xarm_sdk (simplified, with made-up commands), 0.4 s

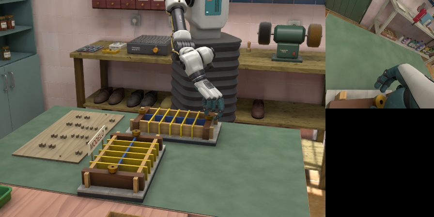R 635 -214 86, 1 -1 -100, 86 51 0, 34, tips 15 22 125, 24 71 126, 6 71 125, -10 41 66, -21 39 59. Base. Camera 2013 -784 640, -91 25 -34, 26 97 0
arm.set_servo_cartesian([635.1, -214.1, 86.0, 179.9, 0.5, 120.4])
arm.set_gripper_position(305)
arm.move_thumb(14.8, 21.6, 124.7)
arm.move_index(23.9, 71.3, 125.6)
arm.move_middle(6.3, 70.9, 125.3)
arm.move_ring(-9.8, 40.7, 65.6)
arm.move_little(-21.4, 38.8, 59.5)
base.move(0.0, 0.0, 0.0)

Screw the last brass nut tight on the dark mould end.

arm.set_servo_cartesian([635.7, -226.9, 83.7, 179.9, 0.2, 120.4])
arm.set_gripper_position(302)
arm.move_thumb(15.5, 22.8, 123.8)
arm.move_index(23.8, 71.1, 125.6)
arm.move_middle(5.8, 71.0, 125.5)
arm.move_ring(-9.8, 40.7, 65.7)
arm.move_little(-20.8, 38.9, 58.7)
base.move(0.1, 0.1, 0.0)
